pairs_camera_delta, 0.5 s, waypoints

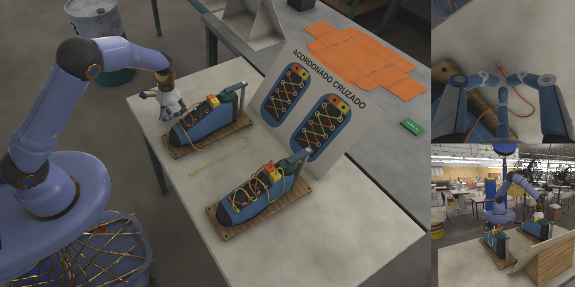R -173 -107 1137, 0 62 79, 44 -71 55, 15, tips 0 -15 132, 14 7 133, -13 8 133. Base. Camera 856, 0 -61 -79

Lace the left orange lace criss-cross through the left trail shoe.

position x=-4 y=+13 z=+19 rotation rx=+0.0 ry=-0.6 rz=-0.9 grip=-1 thumb thumb_x=+0 thumb_y=+0 thumb_z=+0 index index_x=+0 index_y=+0 index_z=+0 middle middle_x=+0 middle_y=+0 middle_z=-1 | base forward=+0 left=+0 turn_left=+0.0
